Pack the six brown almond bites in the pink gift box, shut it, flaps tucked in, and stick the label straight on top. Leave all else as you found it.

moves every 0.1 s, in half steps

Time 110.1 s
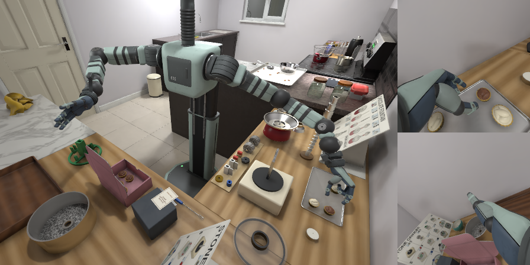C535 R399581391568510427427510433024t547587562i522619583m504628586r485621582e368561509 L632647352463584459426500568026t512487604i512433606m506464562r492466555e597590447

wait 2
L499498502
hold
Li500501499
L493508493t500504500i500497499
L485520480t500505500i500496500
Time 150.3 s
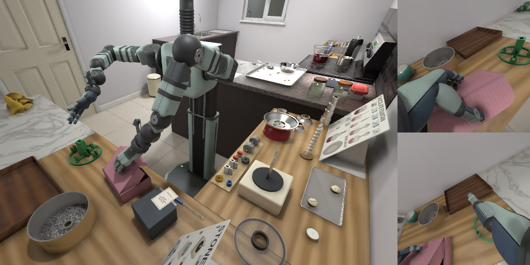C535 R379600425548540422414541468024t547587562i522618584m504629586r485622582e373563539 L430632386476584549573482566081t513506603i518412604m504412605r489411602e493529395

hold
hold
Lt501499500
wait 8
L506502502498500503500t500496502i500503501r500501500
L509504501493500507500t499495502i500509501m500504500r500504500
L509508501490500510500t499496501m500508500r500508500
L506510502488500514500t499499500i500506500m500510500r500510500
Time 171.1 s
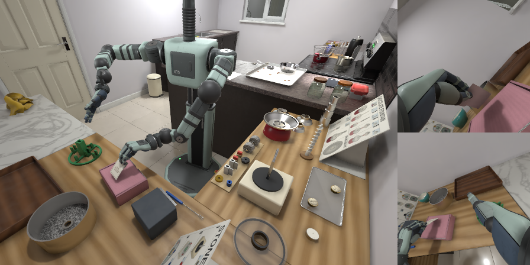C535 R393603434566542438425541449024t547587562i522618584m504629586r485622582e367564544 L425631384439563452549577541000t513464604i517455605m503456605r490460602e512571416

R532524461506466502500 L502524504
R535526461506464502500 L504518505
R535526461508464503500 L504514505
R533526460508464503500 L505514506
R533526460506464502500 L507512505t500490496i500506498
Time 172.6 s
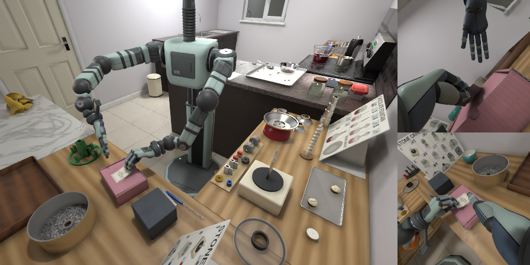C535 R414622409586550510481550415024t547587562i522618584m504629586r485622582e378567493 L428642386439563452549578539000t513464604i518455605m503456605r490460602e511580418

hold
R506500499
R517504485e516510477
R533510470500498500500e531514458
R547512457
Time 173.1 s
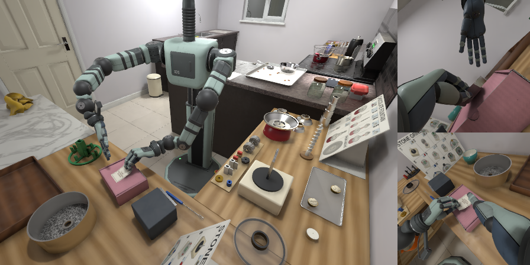C535 R417623405586550511482550415024t547587562i522618584m504629586r485622582e381569489 L427642387439563452549578539000t513464604i518455605m503456605r490460602e511580418

R554514450500498500500
R555514448
R553516452499498502500
R538522466
R521526483
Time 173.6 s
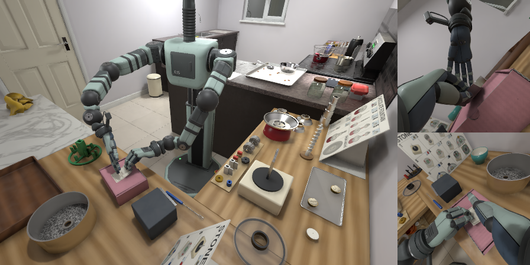C535 R429627393586550512483550415024t547587562i522618584m504629586r485622582e394571475 L428642386439563452549578539000t513464604i518455605m503456605r490460602e511580418

R508528496
R502522501
R502512504
hold
hold
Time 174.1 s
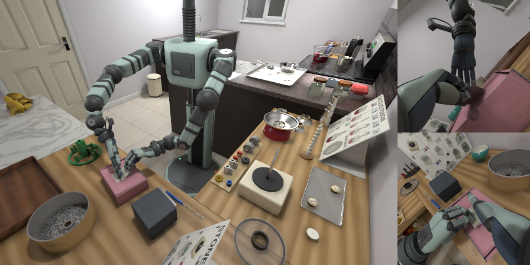C535 R431632391586551512483549415024t547587562i522618584m504629586r487622582e397573473 L427641386439563452549578539000t513464604i518455605m503456605r490460602e511580418

hold
R502504504r497500500
R501506506
R501508506
Rr495501499
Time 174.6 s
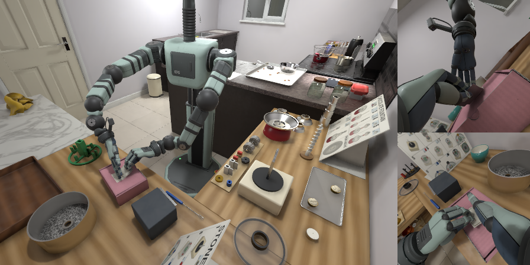C535 R430633391585551511482548414024t547587562i522618584m504629586r488621583e397573473 L427641386439563452549578539000t513464604i518455605m503456605r490460602e511580418

hold
hold
R503504507r494500499 Lt501492497i499505498m500504498
Rr493500500 Lt500497499i500502499m500501499
Lt500501500i500499500m500499500
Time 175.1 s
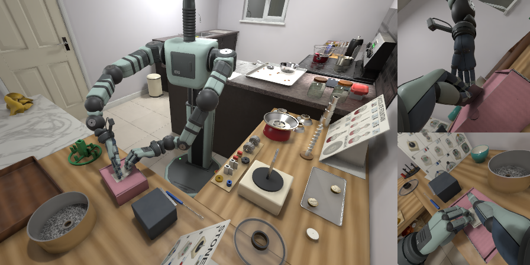C535 R431633390585551511482548414024t547587562i522618584m504629586r488623581e397573473 L428642386439563452549578539000t513464604i517455605m503456605r490460602e511580418

Rr492499500 Lr500499500
Rr492500499 Lt500501500i500499500m500499500r500498500
Rr491500499 Lt500501500i500499500m500499500
Rr491499500 Lt500503500i500497500m500497500r500496500
Rr491498501 Lt500508500i500493500m500493500r500492500
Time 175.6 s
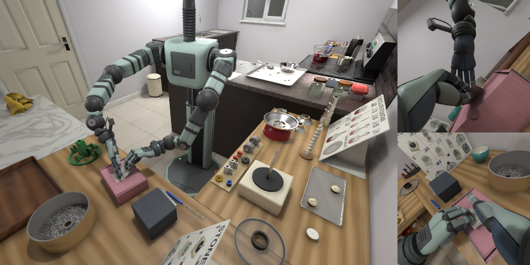C535 R431633390585551511483548414024t547587562i522618584m504629586r487623581e397573473 L428641386439563452549578539001t513467604i518453605m503454605r490457602e511580418

Lt500512499i500492500m500492500r500491500
Rr491498501 Lt500512499r500491500
Rr491498501 Lt499509499r500493500
Ri500500499r491498502
Rr491498502 Lt499503500
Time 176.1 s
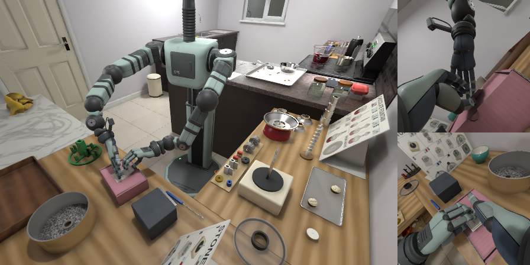C535 R431633390585551511483548414024t547587562i522618584m504629586r486621582e397573473 L427641386439563452549578539022t513480604i518445605m503446605r490446602e511580418

L503496502t499501500
Ri501503496r490499500 L503492502
L503490502498500499500t499499501
L505492503t500497501
Ri500503496 L505494506t500496501
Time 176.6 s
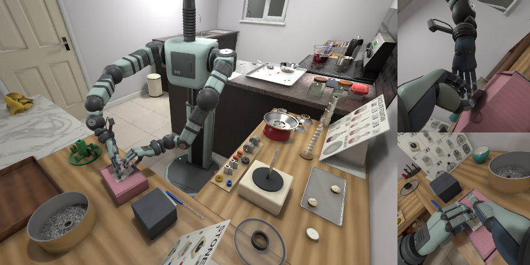C535 R431632390585551511483547414024t547587562i522618585m504629586r485622582e397573473 L428640387439563451550578539022t512480604i518445605m503446605r490445602e511578418

L505492506
L507492507
L510492507t500499500
L509492508
L509490508
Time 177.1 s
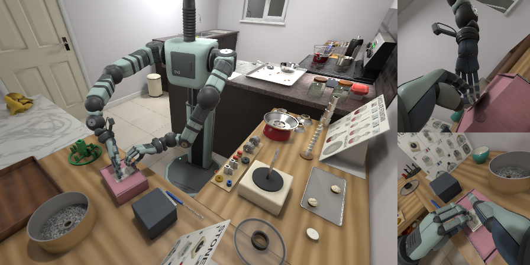C535 R431632390585551511483547414024t547587562i522618585m504629586r485622582e397573473 L430638388439563451550578539019t512477605i518445605m503446605r490445602e511576417

L509490511
Rr491498500 L510488510
L512486511
L512484511
Rr491497502 L506490509
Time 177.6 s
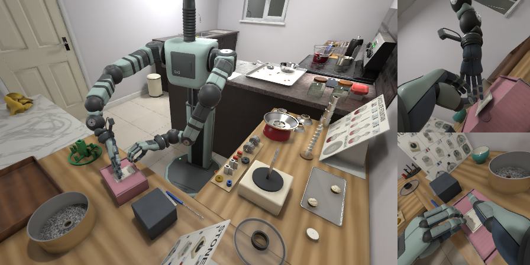C535 R431632390585551511483547414024t547587562i522618585m504629586r485621581e397573473 L432635390439563451550578539019t512477605i518445605m503446605r490445602e512573416

Rr491498501 L502496504
hold
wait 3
L498500503
hold
hold
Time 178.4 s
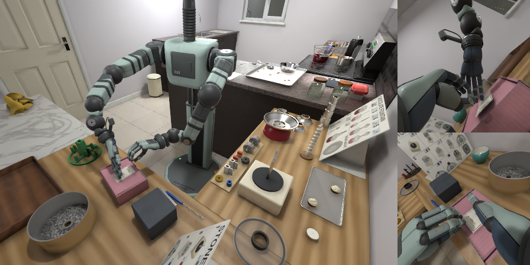C535 R431632390585551511483547414024t547587562i522618585m504629586r485621581e397573473 L433635391439563452550578539019t512477605i518445605m503446605r490445602e512573416

hold
R497488515 Lt500503500i500497500m500496500r500497500
R490470525 Lt500506500i500493500m500493500r500493500
R484456545r494499501 L497500501505500496500t500509500i500490500m500490500r500490500
R480448567r505501501 L494500498511500491500t500511500i500489500m500489500r500489500
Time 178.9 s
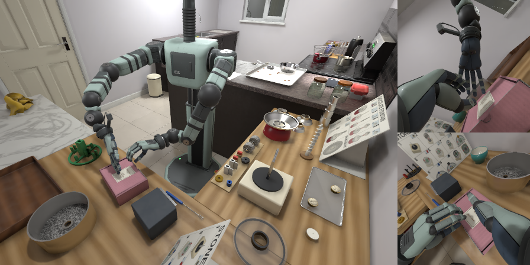C535 R429627395585551512482549415024t547587562i522618585m504629586r476620582e390571478 L432635391440564453551576540030t512482605i518439605m503439605r490439602e512572416

R476450583r507502500 L491500496517500485500t500510500i500490500m500490500r500490500
R476454588r507501500e439494574 L488500492520498482500
R477456586r504500500 L488502489522498479500
R477458586501498498500r502501499 L489504488525500478500
R479458580r501500499 L490504486526500477500
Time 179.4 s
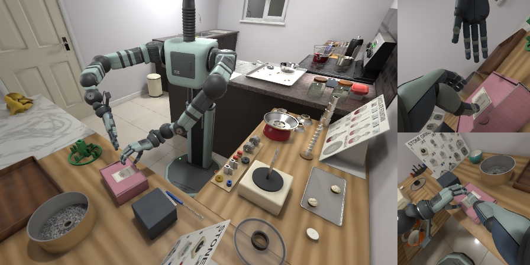C535 R422615417586550512483549415024t547587562i522618584m504629586r484622582e373567500 L429636389452581466562558553049t512491605i518429605m503430605r490429602e517562413

R481462572r501500500 L489502488524498475500
R486470556 L489504488524498475500
R490480539 L487504486526500477500
R496490519 L489506485525498478500
L489506488523498477500
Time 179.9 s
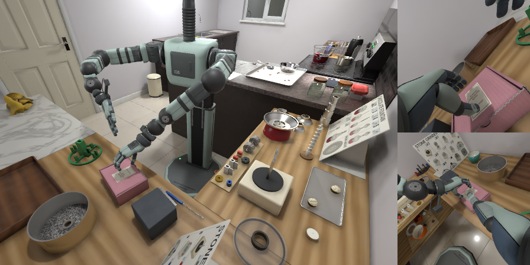C535 R418609431586550512483550415024t547587562i522618584m504629586r485622582e369564513 L425638386469594485570533563049t512491605i518429605m503430605r490429602e514558414

L488504489523500477500
L487504486523500477500
L486504488525498478500
L487504491524498480500
L491510492519500484500
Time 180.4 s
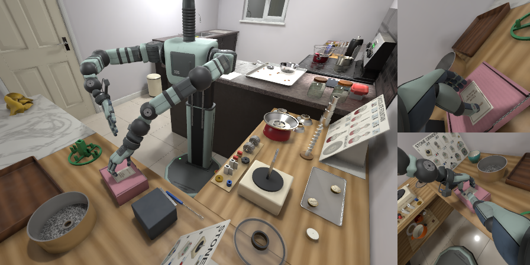C535 R418609431586550512483550415024t547587562i522618584m504629586r485622582e369564513 L422640383490599507574503568049t512491605i518429605m503430605r490429602e501558419

L496518495514500487500
L498520499507500493500
L502520501
L503512502
hold
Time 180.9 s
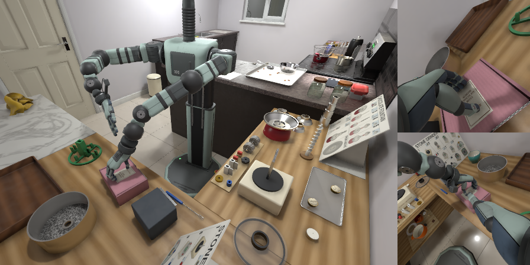C535 R418608431586550512483550415024t547587562i522618584m504629586r485622582e369564513 L420644382498599515573491567049t512491605i518429605m503431605r490429602e495563423

Lm500498501
hold
hold
hold
L508508503507500505500m500497501
L508508503508500506500
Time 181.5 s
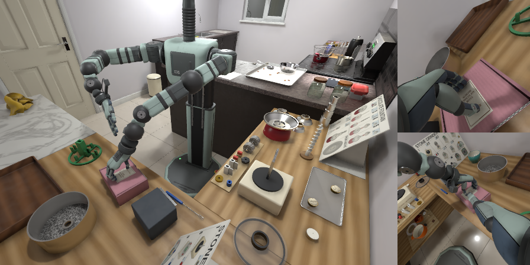C535 R418609431586550512483550415024t547587562i522618584m504629586r485622582e369564513 L420644382496599516573492568049t512492605i518429605m504431605r490429602e495563423

L507508505498500496500m499496501
L503508507487502486500m499496502
L505496506494500491500
L512486508506500502500m499496502
L524488514507500505500m500497501
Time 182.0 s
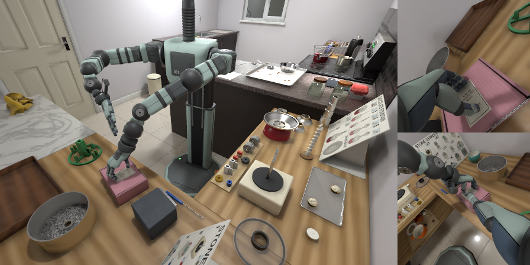C535 R417609431586550512483550415024t547587562i522618584m504629586r485622582e369564513 L421643383499599514573491567051t512492605i518429605m503427606r490429602e495561423

L533496523502500504500m500501499e541490472
L527508521505500506500m501502499
L514518512507500507500
L503514507498500496500
L502510508489502485500m500501500
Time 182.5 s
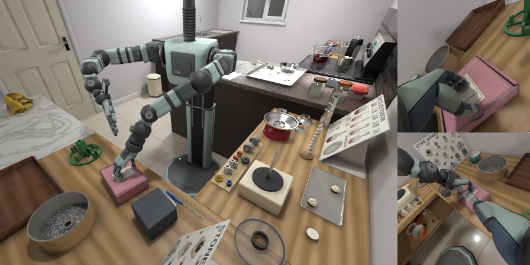C535 R418608431586550512483550415024t547587562i522618584m504629586r485622582e369564513 L425644386496599515573492568050t512492605i518429605m504429605r490429602e502560419

L503498509494502491500
L510486510503500502500m500501501
L524486514507498505500
L535496524
L527512524507500505500
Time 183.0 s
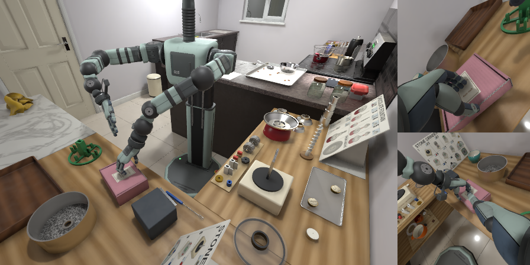C535 R418609430586550512483550415024t547587562i522618584m504629586r485622582e369564513 L429643389498599515573491568050t512492605i518429605m503430605r490429602e506557417

L514518512507500507500
L504514505497500498500
R502500501 L501510506486502485500m500499500
L501490506487502486500
L508468503496502495500m500498501
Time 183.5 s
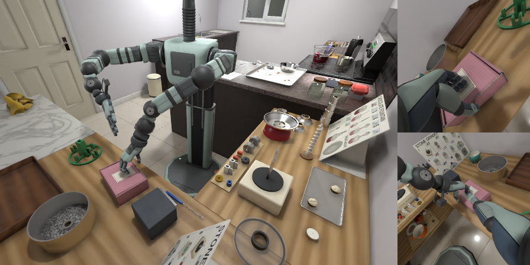C535 R418609431586550512483550415024t547587562i522618584m504629586r485622582e369564513 L430644391502599510573492567050t512492605i518429605m503430605r490429602e505556417

L522444493499502509500m500499501
L540434489498502520500e579472474
L552440485497502529500m500501500
L559448482497504532500
L559452482496504534500
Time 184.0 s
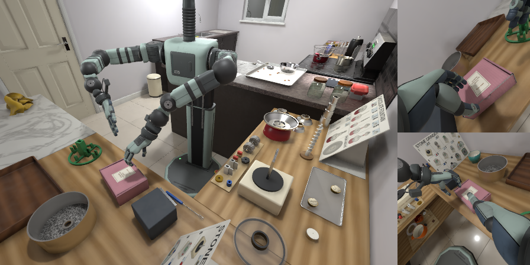C535 R418608431586550512483550415024t547587562i522618584m504629586r485622582e369564513 L439629387483598508575508566050t512492605i518429605m503429605r490429602e527549412

L556454483496504534500
L557456481496504534500
L557456481496504534500
L555458484497504532500
L549462485498504528500
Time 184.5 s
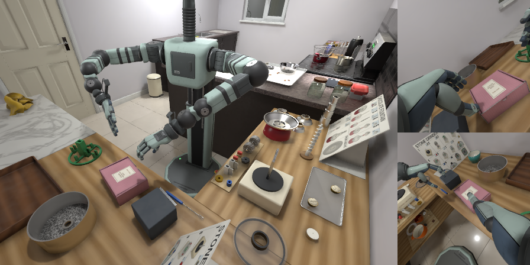C535 R418608431586550512483550415024t547587562i522618584m504629586r485622582e369564513 L453616382453588506570533563050t512492605i518429605m503430605r490429602e554551414

L537472489498502520500
L525482493497502515500
L513490499
L504496501
hold
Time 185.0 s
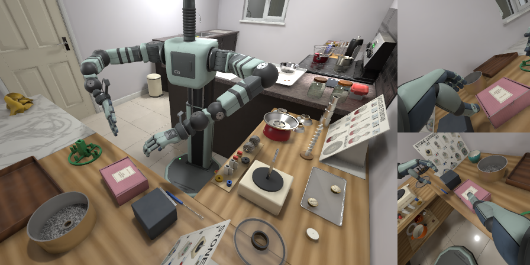C535 R418609431586550512483550415024t547587562i522618584m504629586r485622582e369564513 L459611380443582505567542561050t512492605i518429605m503430605r490429602e562553416

hold
hold
hold
hold
hold
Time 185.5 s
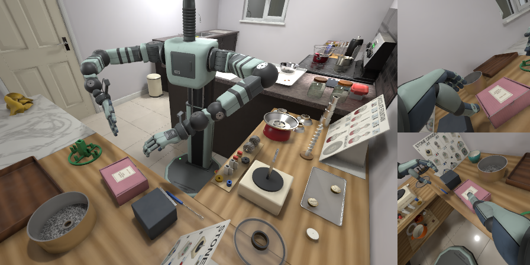C535 R418608431586550512483550415024t547587562i522618584m504629586r485622582e369564513 L459611380444582505567542561050t512492605i518429605m503430605r490429602e562553416

hold
hold
hold
hold
hold
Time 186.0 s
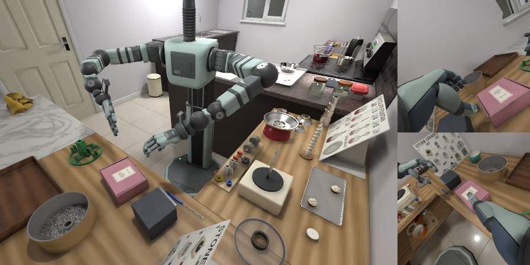C535 R418609431586550512483550415024t547587562i522618584m504629586r485622582e369564513 L459612380444582505567542561050t512492605i518429605m503430605r490429602e562553416

done
